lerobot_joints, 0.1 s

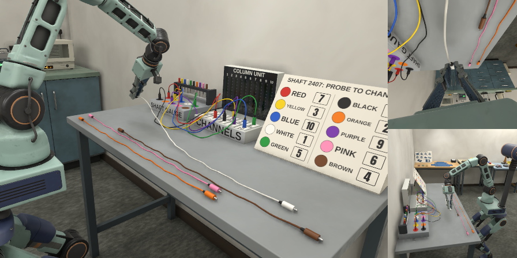R joints -15 22 -13 101 49 66 55, 504 207 138, -1 62 -78, -97 -18 -13, 12. Torso joints 223. Base. Camera -111 -848 402, 63 70 -33, 75 -66 3
{"j1.pos": -14.7, "j2.pos": 22.4, "j3.pos": -13.4, "j4.pos": 101.0, "j5.pos": 48.9, "j6.pos": 66.1, "j7.pos": 54.7, "grip.pos": 9, "t1.pos": 222.9, "forward.pos": 0.0, "left.pos": 0.0, "turn_left.pos": 0.0}

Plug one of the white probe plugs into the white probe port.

{"j1.pos": -19.0, "j2.pos": 22.9, "j3.pos": -14.2, "j4.pos": 91.6, "j5.pos": 38.2, "j6.pos": 66.4, "j7.pos": 57.2, "grip.pos": 0, "t1.pos": 222.8, "forward.pos": -0.2, "left.pos": 0.0, "turn_left.pos": 0.0}
